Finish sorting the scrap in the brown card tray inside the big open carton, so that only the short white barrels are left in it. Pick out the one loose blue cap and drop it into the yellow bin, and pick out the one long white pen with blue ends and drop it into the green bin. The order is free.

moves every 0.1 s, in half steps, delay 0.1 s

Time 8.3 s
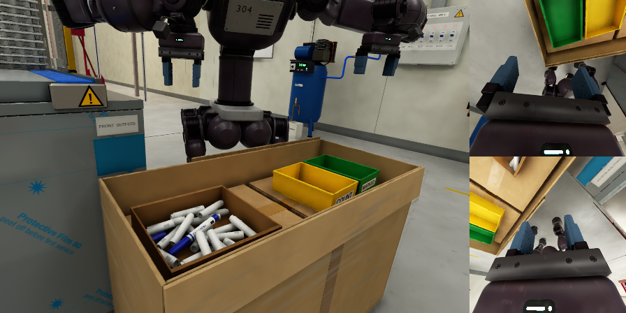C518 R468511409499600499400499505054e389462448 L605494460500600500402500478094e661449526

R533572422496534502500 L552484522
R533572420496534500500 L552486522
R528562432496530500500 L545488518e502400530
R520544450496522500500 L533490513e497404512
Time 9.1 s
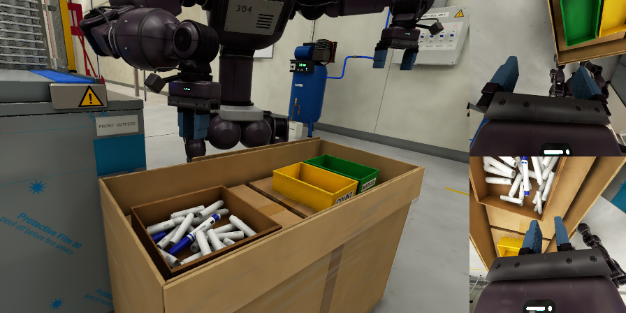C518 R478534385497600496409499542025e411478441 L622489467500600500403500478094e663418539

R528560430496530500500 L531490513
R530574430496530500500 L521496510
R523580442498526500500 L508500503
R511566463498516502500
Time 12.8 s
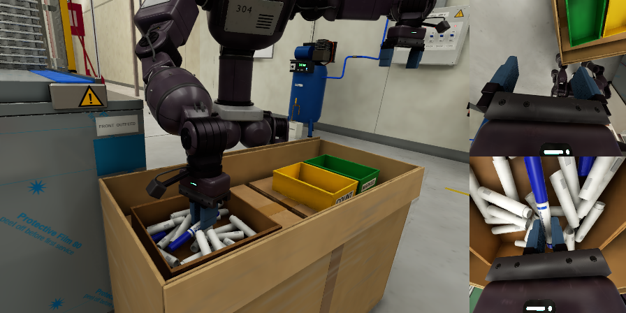C518 R486574369500600499422501562015e447490437 L627488469500600500403500478094e663427547

R500438498
R500438502
R500450502
R500466500
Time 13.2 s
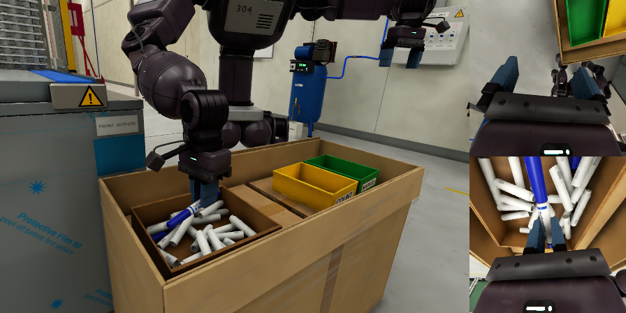C518 R486561369500600499422501562015e439488437 L627488469500600500403500478094e663427547

R500482500
hold
hold
hold
R513496511500496500500
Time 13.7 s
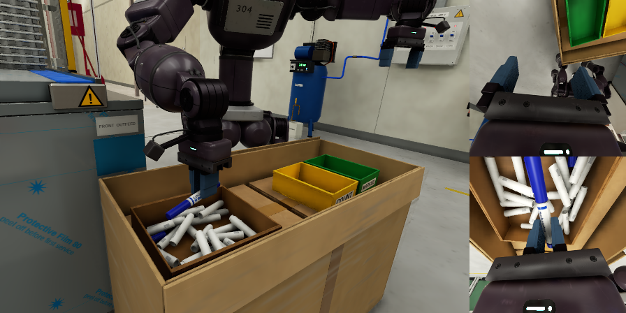C518 R486558369500600499422501562015e436487436 L627488469500600500403500478094e663427547

R530490525498492500500
R549486540496488498500
R564486553496484498500
R575490562496480498500e509522515
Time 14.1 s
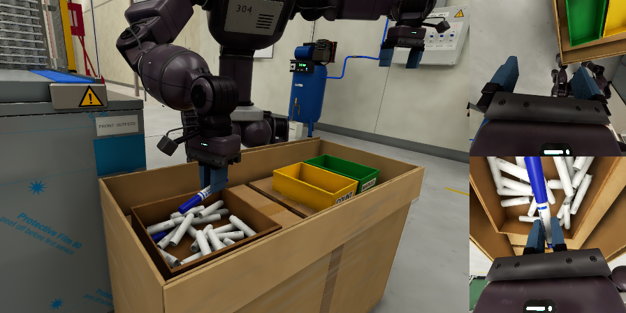C518 R492556374501600498419502558015e435488437 L627488469500600500403500478094e663427547

R581496567496478498500
R583500569496478498500
R583498567494480496500
R583498569494480496500
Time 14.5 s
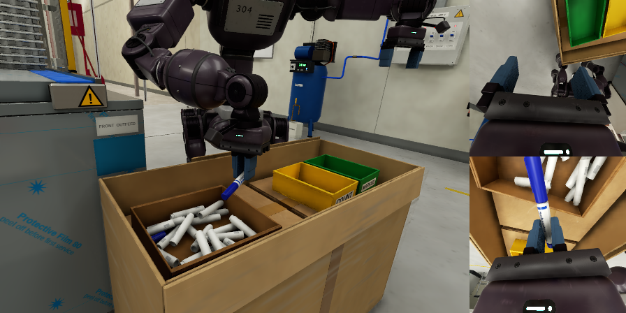C518 R509555388503600495411505545015e438492440 L627488469500600500403500478094e663427547

R583500569496480498500
R583500567496480498500e543520514
R583500567496478498500e545520516
R583502569496478496500
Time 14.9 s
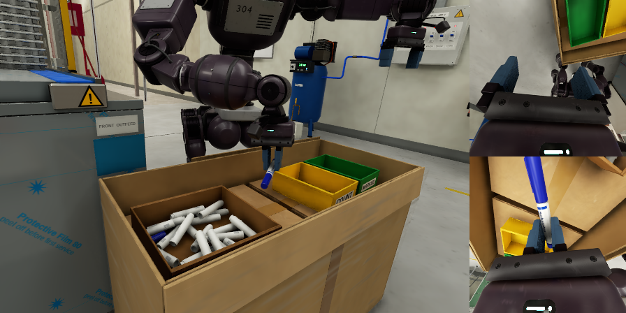C518 R526554403507599492405509531015e445496442 L627488469500600500403500478094e663427547

R583500567494480496500
R581500569494480498500
R583498569496478498500
R583500569496480496500e561510519
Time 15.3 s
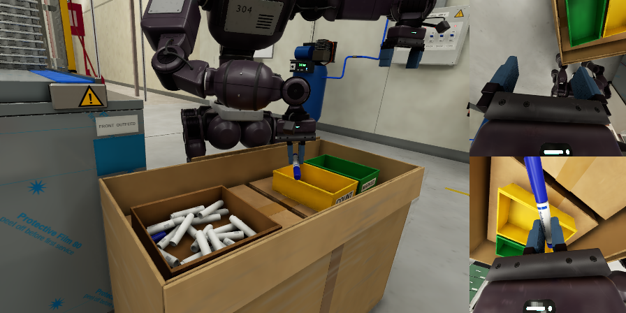C518 R544554417511599490402512515015e456498445 L627488469500600500403500478094e663427547

R583500567494480496500e562510523
R581500569494480498500e564506521
R583500567496478498500e567502520
R583500569496478496500e568500524
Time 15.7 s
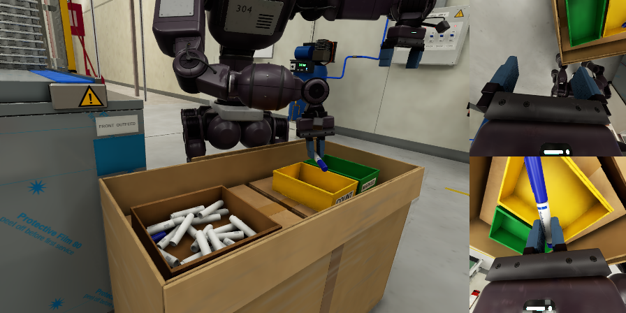C518 R562554432514598488401514499015e469500449 L627488469500600500403500478094e663427547

R583500569496480496500e569488514
R581506569494478498500e573478510
R577520565494478498500e573484520
R560542551496484498500e561494533
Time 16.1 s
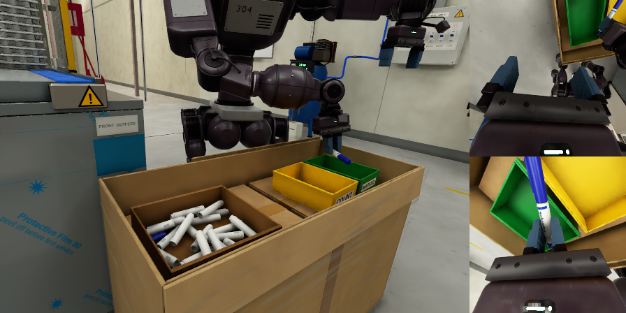C518 R580555447519597488403516482015e485498452 L627488469500600500403500478094e663427547

R541564536498492498500e552492528
R521578518500496498500e540496527
R507582507
R500570502
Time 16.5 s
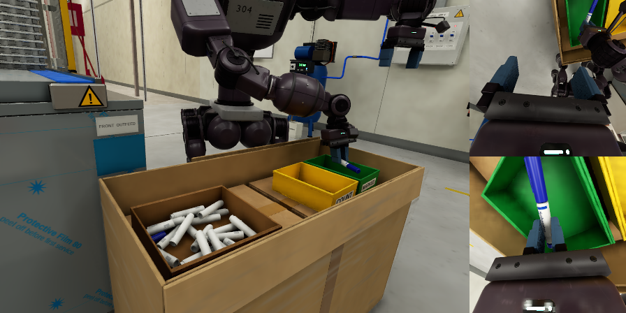C518 R589567455521597487405517474015e497496459 L627488469500600500403500478094e663427547

R498550500500500500521
R498526498
hold
hold
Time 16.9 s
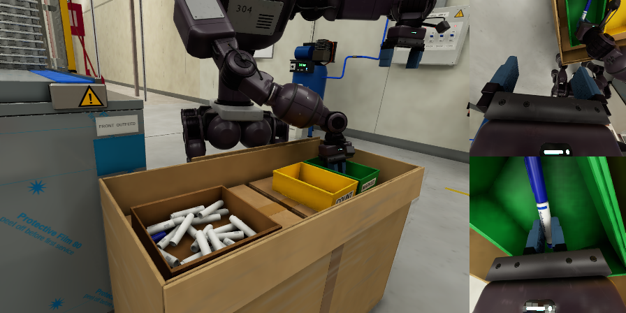C518 R589578455521597487405517474015e501497464 L627488469500600500403500478094e663427547

hold
hold
hold
hold
R500480500500504502500
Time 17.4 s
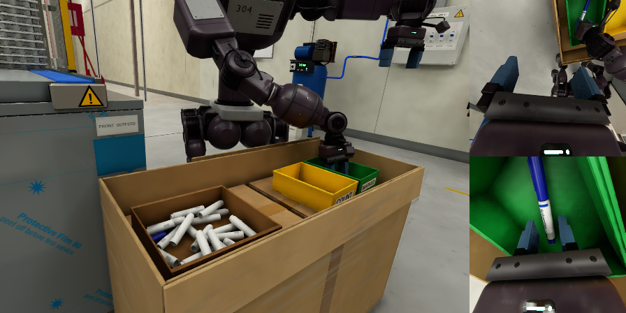C518 R589578455521597487405517474036e501497464 L627488469500600500403500478094e663427547

R500458500500508502500
R500428498498514504500e490478457
R492412495498518506500e488470449
R474408480497522508500e474474446
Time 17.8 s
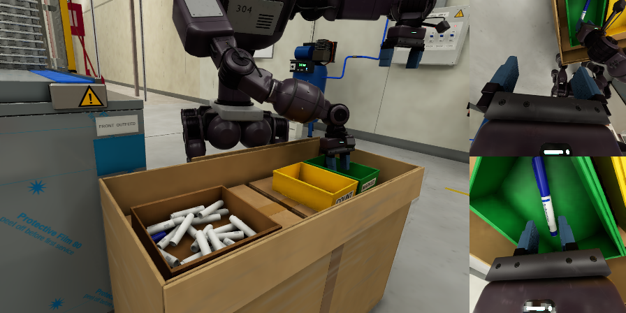C518 R589570455519597486403516479036e499495460 L627488469500600500403500478094e663427547

R451420464497526510500
R430450446497526510500
R419478435497524508500
R409494430497522508500
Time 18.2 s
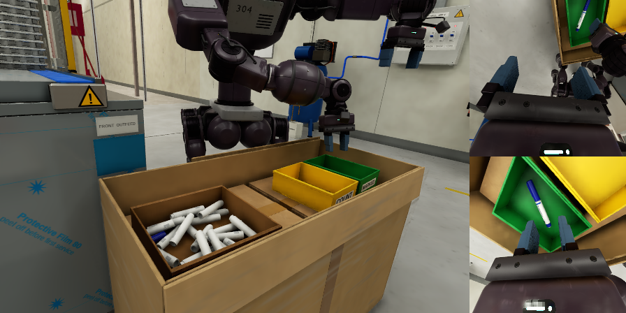C518 R580554448510598481401509496036e491491448 L627488469500600500403500478094e663427547

R409498430497520508500e426500468
R409498430497520508500e428500472
R409498430497520508500e430496474
R411498430497522508500
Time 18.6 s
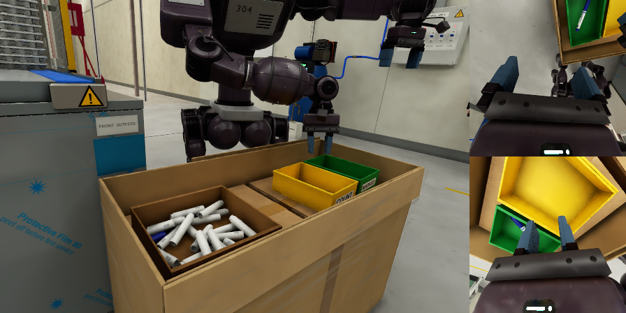C518 R561553433502598478401504512036e475491441 L627488469500600500403500478094e663427547

R411498432497522508464
R411498432497520508500
R411500430497520508500
R411500432497520508500
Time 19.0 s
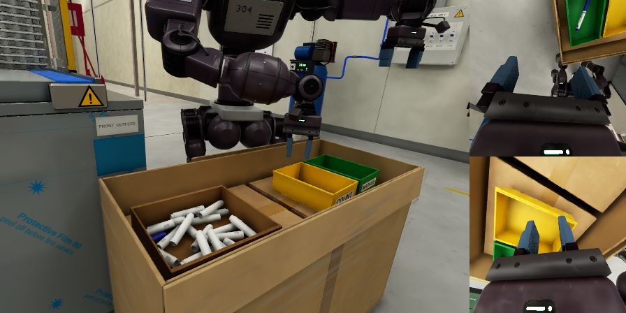C518 R542552418493597477404499527036e460488436 L627488469500600500403500478094e663427547

R411498432495520508500e441488491
R411498432496520506500
R409498432498522506500
R411496430497522508500
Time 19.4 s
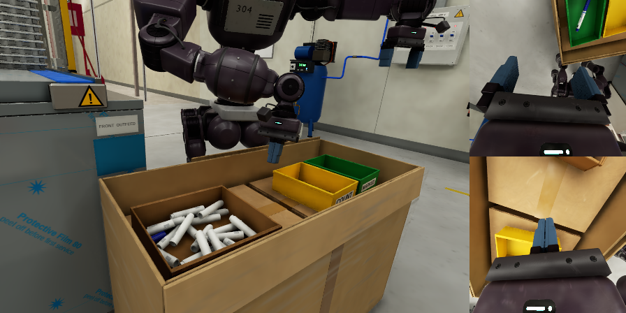C518 R522552404484596476409496541000e448485433 L627488469500600500403500478094e663427547

R411498432497520508500
R411498432497520508500
R411498432497520508500
R413498435497520508500
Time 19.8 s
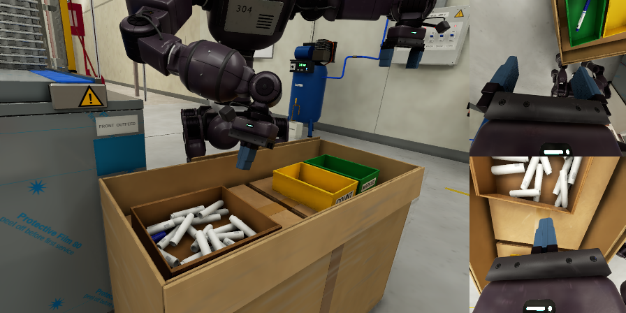C518 R503552389475594477417492555000e438481431 L627488469500600500403500478094e663427547

R411498432498520506500
R411496432498522506500e478488498
R411498434495522508500
R417510439497518508500
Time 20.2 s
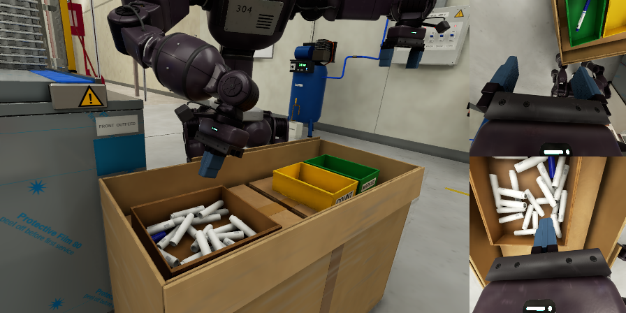C518 R484551375467592480427489568000e432477430 L627488469500600500403500478094e663427547

R424520444498516506500
R445528463498510504500
R469532481
R489522493
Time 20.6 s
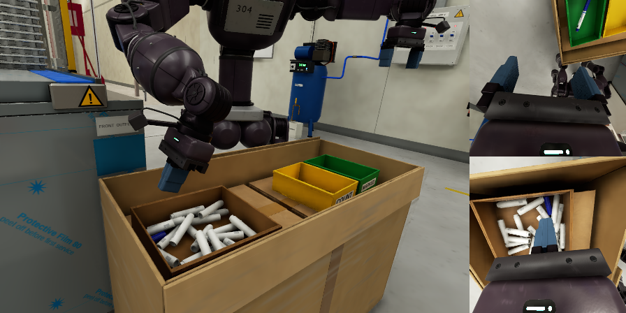C518 R468555363461591483436487576000e433476430 L627488469500600500403500478094e663427547

hold
hold
R500500500
R500504502 L500504500
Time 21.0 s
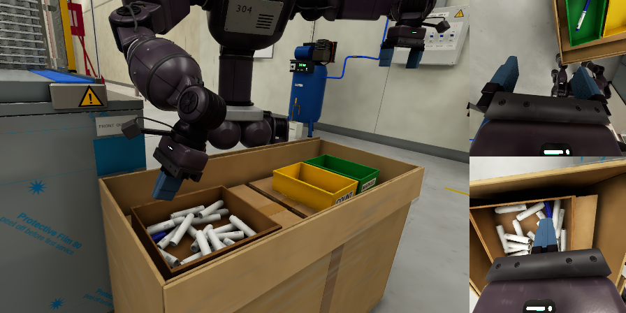C518 R466557362461590482436487576000e434477430 L627488469500600500403500478094e663427547

R500522506502500500500e497506492 L500518502502500500500e502524498
R499540508e490514479 L500534502e502560500
R500550506502500500500e484522473 L500542500502500500500e504586502
R502530498e482516472 L500530498e501580506
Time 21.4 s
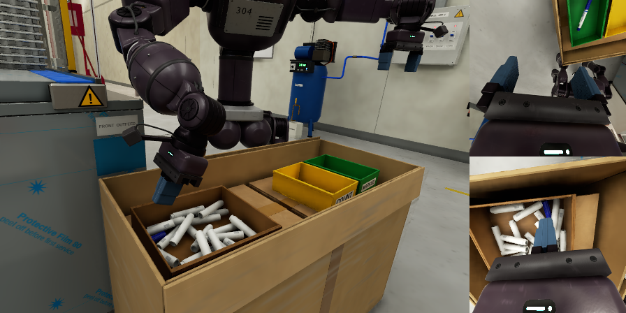C518 R466562364461590483436486576000e433479428 L627492470500600501403500478094e663432547

R501498490e488498477 L500508498496500500500e500554506
R501486490498500500500e495488488 L500496498e500522504
hold
hold
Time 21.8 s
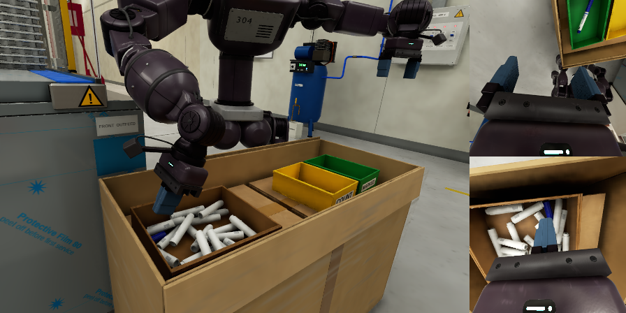C518 R466565362461590483436487576000e430480424 L627495469500600499403500478094e663445548

R502506502500500500500
hold
R496508500
R488520497498496502500
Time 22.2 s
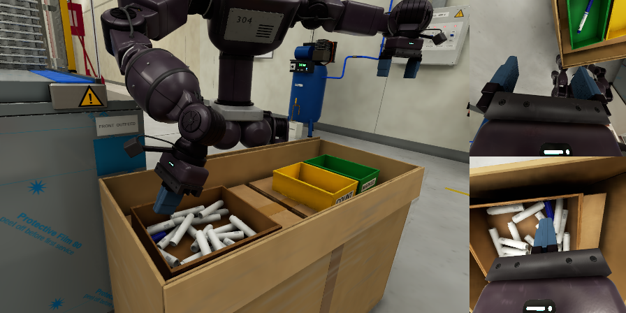C518 R467565362461590482436487576000e431480424 L627495469500600500403500478094e663444548

R484532497496494504500
R482536495494494505500
R484534495496494504500
R490530495498496502500
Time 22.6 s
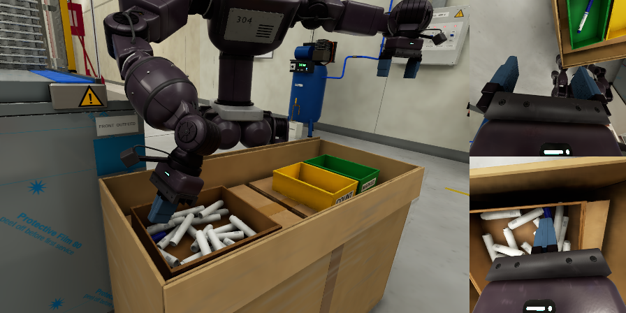C518 R463571362460589479434488574000e432483425 L627495469500600500403500478094e664444548

R496524498
R496522498
R498518498
hold
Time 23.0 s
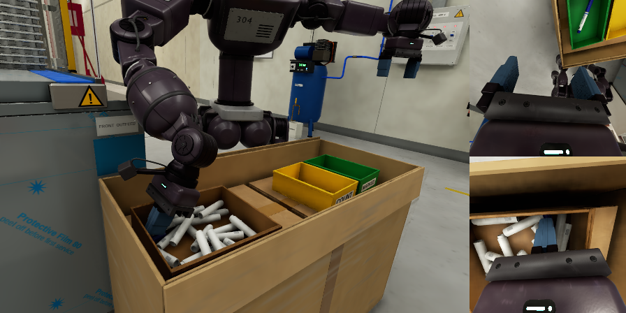C518 R462576361459588477433488573000e435485426 L627495469500600500403500478094e664444548

hold
hold
hold
R502506494 L500500500
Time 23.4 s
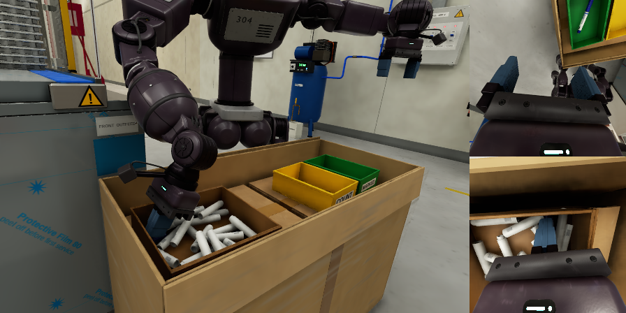C518 R462577361459588477433488573000e436486426 L627495469500600500403500478094e664444548

R509506491
R511506487
R513506487
R513504487
